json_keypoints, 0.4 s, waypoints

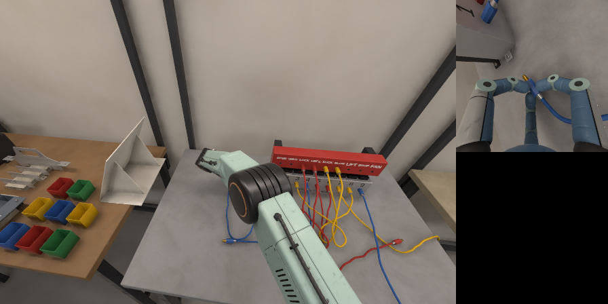R 606 224 893, 27 -56 -78, -34 70 -63, 13, tips 0 -13 130, 14 7 132, -14 5 132. Base. Camera 53 218 1566, 75 11 -66, 14 -99 0
{"arm": {"points": [572.7, 291.7, 986.2, 611.1, 212.4, 903.0, 599.9, 235.7, 882.2], "thumb": [0.0, -12.7, 130.4], "index": [14.2, 7.1, 131.6], "middle": [-14.2, 5.5, 131.5]}, "base": [0.0, 0.0, 0.000]}

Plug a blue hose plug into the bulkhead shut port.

{"arm": {"points": [573.1, 294.5, 985.0, 609.2, 219.5, 898.0, 602.4, 233.6, 885.4], "thumb": [0.0, -12.1, 130.2], "index": [9.1, 5.1, 128.6], "middle": [-8.4, 5.6, 128.5]}, "base": [0.2, 2.1, 0.000]}
